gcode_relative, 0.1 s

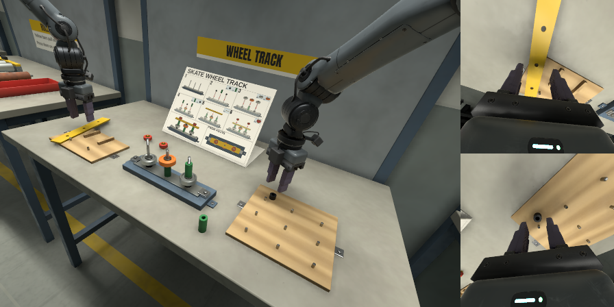R 398 -332 909, 0 0 -100, -56 -83 0, 38. L 365 429 906, 0 0 -100, 24 -97 0, 56. Base. Camera -109 -365 1255, 82 30 -49, 41 -90 14

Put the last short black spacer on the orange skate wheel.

T1 G91 G1 X0.2 Y0.0 Z-7.0
